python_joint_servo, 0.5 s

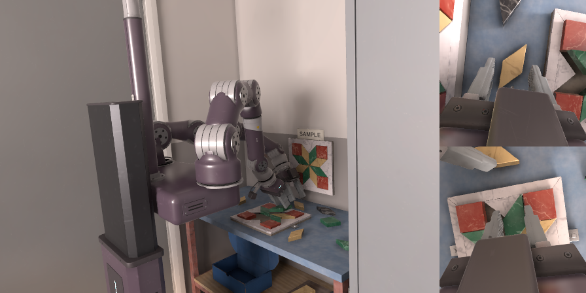R joints -29 40 36 93 41 -24 -13, 488 -16 59, 54 0 -84, 1 -100 0, 37. L joints -6 93 -11 43 -141 -59 72, 617 14 45, -2 -54 -84, -100 4 0, 56. Torso joints 760. Base. Camera -479 -927 527, 59 79 -16, 79 -61 -8
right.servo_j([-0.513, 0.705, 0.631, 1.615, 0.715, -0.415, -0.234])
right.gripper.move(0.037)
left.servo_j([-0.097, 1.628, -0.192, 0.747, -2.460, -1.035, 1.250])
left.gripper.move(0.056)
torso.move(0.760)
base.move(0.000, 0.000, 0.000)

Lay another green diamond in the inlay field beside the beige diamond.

right.servo_j([-0.509, 0.704, 0.631, 1.615, 0.712, -0.413, -0.234])
right.gripper.move(0.027)
left.servo_j([-0.098, 1.620, -0.189, 0.758, -2.458, -1.030, 1.246])
